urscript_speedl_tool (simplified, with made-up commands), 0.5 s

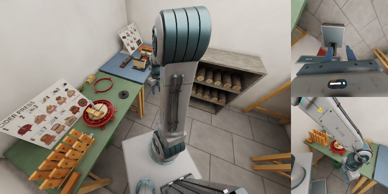R 81 529 448, 9 98 -19, 89 0 46, 41. Base. Camera 764, 0 80 60, 100 0 0

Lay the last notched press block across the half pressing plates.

speedl(in_tool([0.000, -0.001, 0.000, 0.00, 0.00, 0.00]), a=5)
rq_move(160)
set_base([0.083, 0.006, 0.302])
